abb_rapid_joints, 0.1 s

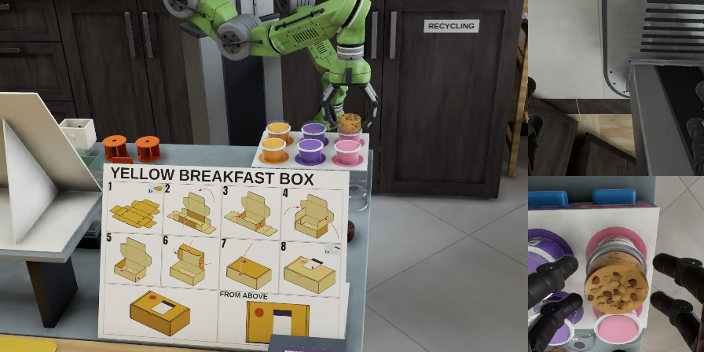R joints -25 -11 56 69 115 147 97, 465 -41 902, 7 -6 -100, 68 73 0, 60, tips 19 -38 146, 18 38 146, -18 39 146, -18 -39 146. L joints -8 -39 0 98 157 87 -108, 77 189 598, -25 0 -97, 0 -100 0, 126, tips 18 74 147, 18 -74 147, -18 -74 147, -18 74 147. Torso joints 730. Base. Camera 1596 -1004 1604, -73 47 -50, 56 83 -5
T_ROB_R: MoveAbsJ [-25.1,-11.1,56.3,69.4,115.2,147.1,96.7], vmax, fine, tool0;
T_ROB_R: g_MoveTo 60.3;
T_ROB_R: Set_thumb [19.0,-38.1,146.1];
T_ROB_R: Set_index [18.4,38.2,146.4];
T_ROB_R: Set_middle [-18.4,38.5,146.4];
T_ROB_R: Set_ring [-18.4,-38.7,146.3];
T_ROB_L: MoveAbsJ [-8.0,-38.6,-0.3,97.7,156.7,87.0,-108.0], vmax, fine, tool0;
T_ROB_L: g_MoveTo 126.1;
T_ROB_L: Set_thumb [18.4,74.0,146.6];
T_ROB_L: Set_index [18.4,-74.1,146.5];
T_ROB_L: Set_middle [-18.4,-74.1,146.5];
T_ROB_L: Set_ring [-18.4,74.1,146.5];
Set_torso [729.7];
Set_base [0.0,0.0,0.0];

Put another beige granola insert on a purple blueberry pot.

T_ROB_R: MoveAbsJ [-25.2,-11.1,56.6,69.2,115.0,147.3,96.5], vmax, fine, tool0;
T_ROB_R: g_MoveTo 63.0;
T_ROB_R: Set_thumb [18.1,-39.8,146.1];
T_ROB_R: Set_index [18.4,39.9,146.4];
T_ROB_R: Set_middle [-18.4,40.0,146.3];
T_ROB_R: Set_ring [-18.4,-40.4,146.3];
T_ROB_L: MoveAbsJ [-8.1,-38.6,-0.3,97.6,156.7,87.0,-108.0], vmax, fine, tool0;
